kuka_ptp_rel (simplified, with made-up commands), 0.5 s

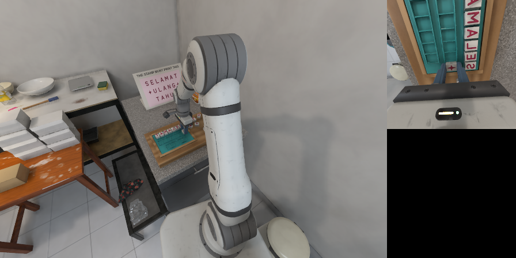R joints -2 23 113 0 44 -102, 537 16 64, 0 0 -100, 97 25 1, 25. Torso joints 474. Base. Head -17 46. Camera 0 126 637, 66 -20 -72, -29 -96 0

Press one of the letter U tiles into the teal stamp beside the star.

PTP_REL {A1 0.00, A2 -1.52, A3 -0.57, A4 -0.01, A5 2.06, A6 0.02}
GRIP(33.8)
